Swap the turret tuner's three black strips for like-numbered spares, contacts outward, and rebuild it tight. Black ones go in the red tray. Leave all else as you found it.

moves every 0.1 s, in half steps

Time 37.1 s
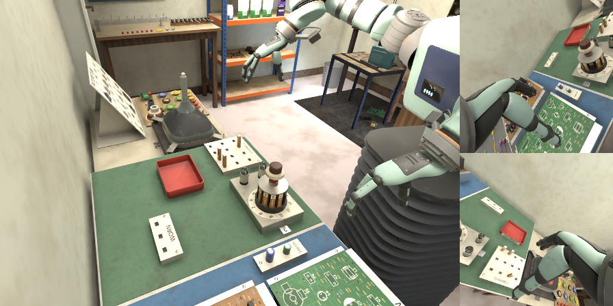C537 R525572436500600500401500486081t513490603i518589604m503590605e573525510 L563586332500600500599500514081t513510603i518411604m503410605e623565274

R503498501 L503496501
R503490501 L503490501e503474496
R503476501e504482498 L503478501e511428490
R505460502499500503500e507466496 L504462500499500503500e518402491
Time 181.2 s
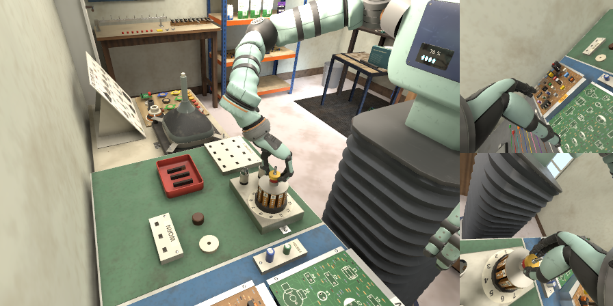C537 R529610379500600500587500451021t513522604i520555605m506555605e523548456 L565563299500600500590500543081t513510603i518411604m503410605e646521262

R503498501500504500500t502517496
R504498503500520500500t502517495
R504498503500542500500t502518495i498492498m499492497
R504498503500568500500t503521493i498491497m499491496
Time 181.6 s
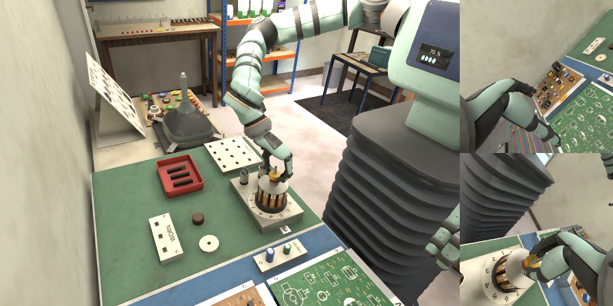C537 R529610379500600501574500433020t511522604i520554605m505555605e524548460 L565563299500600500590500543081t513510603i518411604m503410605e646521262

R504498503498586501500t505523492i498490497m499490496
R503498501498592501500
R502498499500592500500t508522493m500489496
R502498499500592500500
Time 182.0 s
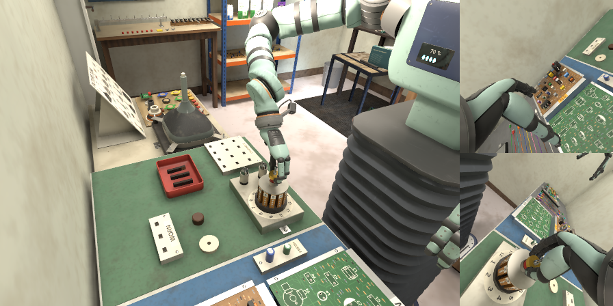C537 R530610379500600501515501401020t510523604i520553605m506557605e526545471 L566563299500600500590500543081t513510603i518411604m503410605e646521262

R501498497500594500500m499487495
R496498497499596503500i499494498
R490498498499592503500t501519493i499494499m498483494
R487498502499578503500t497516493i499494498m499486495
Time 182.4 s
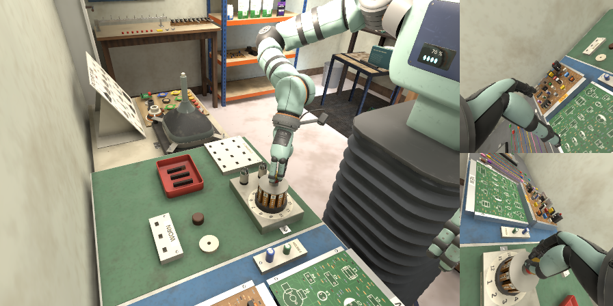C537 R531610378501600499450500413003t520535601i519546603m505555605e532557473 L566563298500600500590500543081t513510603i518411604m503410605e645522262

R488498506499560503500t496514494m499486495
R489498510501534502500t496510496i499496498m499487495
Rt496511496i500496499
Ri500495499m499487495
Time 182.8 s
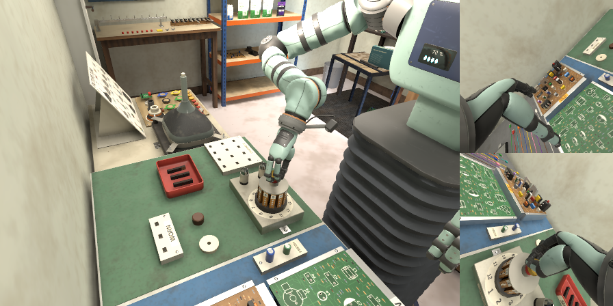C537 R531610377501600499433500425001t519536601i519545603m506554606e534563470 L565563298500600500590500543081t513510603i518411604m503410605e645522262

Rt496512495m499486495
Rt497509496i499496498m499489496
Rt499503499i499499499m499496499
R489500514t499498500i500501499m499501499
Rt499497501i500501500m499502500
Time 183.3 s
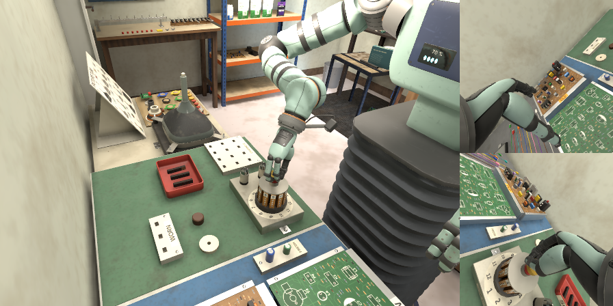C537 R530610377501600499433499426002t523536601i519547604m506555606e534563470 L565563298500600500590500543081t513510603i518411604m503410605e645522262

R493500513t497497501i500501500
Rt496496501i499501500m500502500
R494500510503496501500t494490502i500506500m500505499
R494500510503478501500t489480503i500513501m500509499
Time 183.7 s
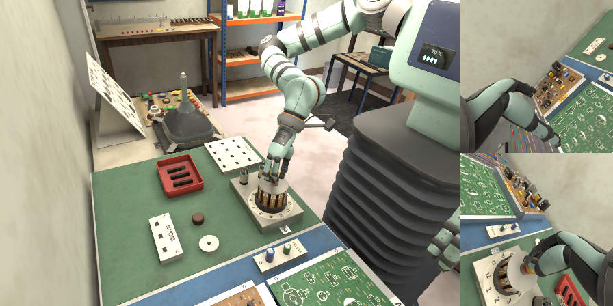C537 R530610378501600499434500425008t524534601i520551604m506559606e534562471 L565563298500600500590500543081t513510603i518411604m503410605e645522262

R496500509503456501500t487477503i500515501m500505499
R497500508503430501500t485480501i500510501m500501500
R500500504500410500500t491490500i500503500
R501498502500402500500t499501500i500499500
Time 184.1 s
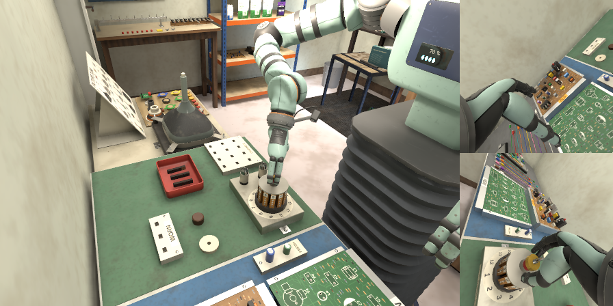C537 R530610379500600500477500403041t510510604i520564605m506563605e530552474 L565563299500600500590500543081t513510603i518411604m503410605e645521262

R498496501500406500500t503505501
R497494499500422500500t503505501
R498494501500442500500t502503500
R501496502499466498500
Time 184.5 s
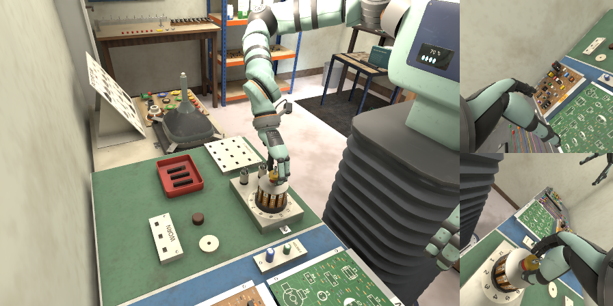C537 R529610379499600500534501406035t512515605i520563605m506563605e525542469 L565563299500600500590500543081t513510603i518411604m503410605e645521262

hold
hold
hold
R503496501500498500500t500502500i500498500m500497500
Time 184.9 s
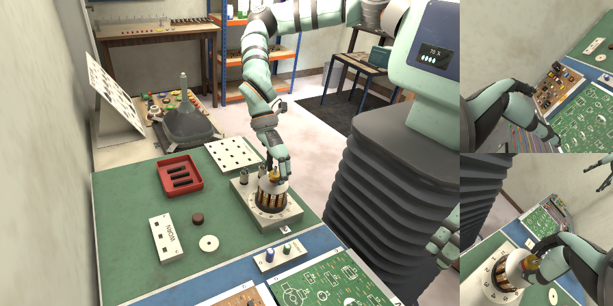C537 R529610379500600500539500408034t513516604i520563605m506563605e524542468 L565563299500600500590500543081t513510603i518411604m503410605e646521262

R504496503500496500500t500504500i500496500m500494500
Ri500496500
Rt500504500i500496500m500494500
Rt500504500i500496500m500494500
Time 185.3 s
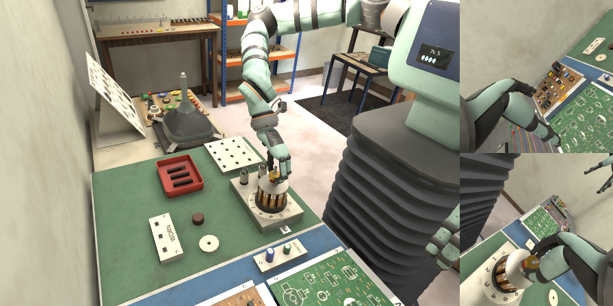C537 R530610379500600500541500409026t513520604i520558605m506557606e525542468 L565563299500600500590500543081t513510603i518411604m503410605e646521262

Ri500496500m500499499
Rt500499500i500495500
Ri500495500
Rt500505499i500499499m499496499
Rt501514497i499495498m499492498
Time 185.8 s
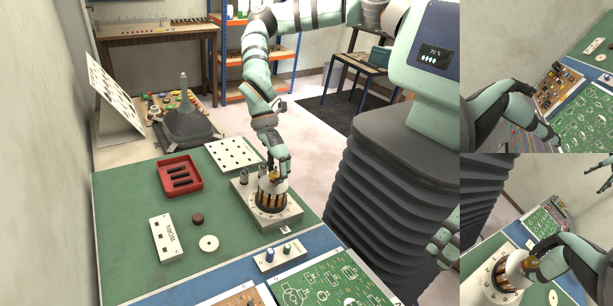C537 R530610379500600500540500409023t513520604i520555606m506557605e524542468 L565563299500600500590500543081t513510603i518411604m503410605e646521262

R501498502500504500500t501518495i499493497m499491497
R501498502500520500500
R503498501501542502500i499493498m500491497
R503498501501564502500e511512521
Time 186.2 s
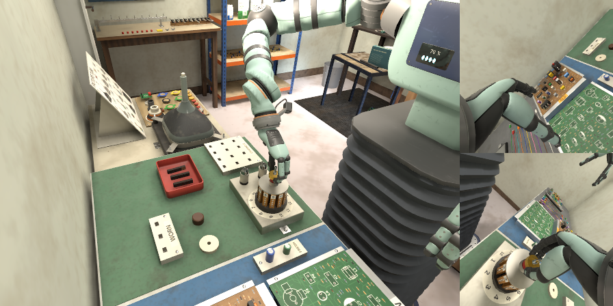C537 R530610379500600501525501403020t511522604i520554605m505556605e525541469 L565563299500600500590500543081t513510603i518411604m503410605e646521262

R504498500500580500500t503516495m500490496
R503498501500588500500t506516496
R500498500498588501500t509519495i498493498m499488495
R496496500496576502500t508520494m499486494
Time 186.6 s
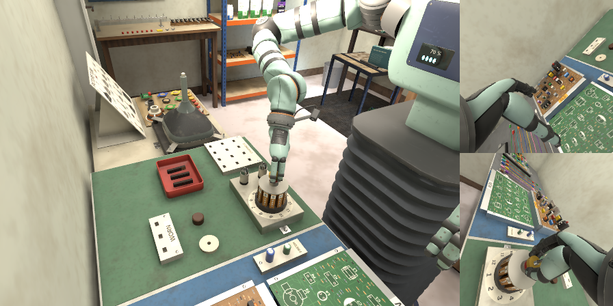C537 R531610379501600501472501404019t510523604i520552604m506557606e530552473 L565563299500600500590500543081t513510603i518411604m503410605e646521262

R494496501499556503500t507521493m499484494
R491498505501532502500t502519493i499494498m498483493
Rt498515494m498482492
Rt496514495
